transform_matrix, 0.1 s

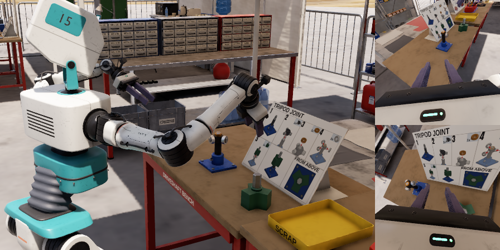R 442 -552 252, 62 23 -75, -18 -88 -43, 51. L 522 66 229, 21 -82 -53, -97 -25 -1, 48. Base. Camera -833 -1342 743, 72 62 -31, 66 -76 0
right matrix: 0.760 -0.182 0.624 0.442 -0.403 -0.885 0.234 -0.552 0.509 -0.429 -0.746 0.252; gripper: 0.051
left matrix: 0.125 -0.969 0.214 0.522 -0.511 -0.247 -0.823 0.066 0.850 -0.006 -0.526 0.229; gripper: 0.048
base: 0.000 0.000 0.000

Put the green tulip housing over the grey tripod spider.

right matrix: 0.742 -0.080 0.665 0.419 -0.284 -0.937 0.205 -0.570 0.607 -0.341 -0.718 0.233
left matrix: 0.125 -0.969 0.214 0.522 -0.512 -0.248 -0.823 0.066 0.850 -0.007 -0.527 0.229
